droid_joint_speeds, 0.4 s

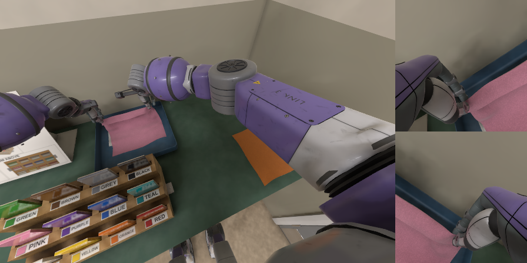R joints 100 -2 -97 51 -127 53 -121, 647 89 101, 0 0 -100, 99 16 0, 0, tips 14 39 125, 20 52 126, 4 50 126, -13 47 122. L joints 101 51 -99 82 52 -47 59, 616 299 92, 0 0 -100, -99 -16 0, 0, tips 16 -42 122, 20 -56 124, 4 -54 124, -12 -52 122. Torso joints 464. Base. Head -15 55. Camera 141 -19 540, 56 -15 -82, -26 -97 0

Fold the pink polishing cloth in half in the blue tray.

[-0.01, -0.03, 0.00, -0.08, 0.02, -0.03, -0.04, 1.00, 0.000, 0.000, 0.000, 0.000, 0.000, 0.000, 0.000, 0.000, 0.000, 0.000, 0.000, 0.000, -0.02, -0.02, 0.00, -0.04, 0.00, 0.02, -0.01, 1.00, 0.000, 0.000, 0.000, 0.000, 0.000, 0.000, 0.000, 0.000, 0.000, 0.000, 0.000, 0.000, 0.000, 0.000, 0.000, 0.000, 0.00, 0.00]
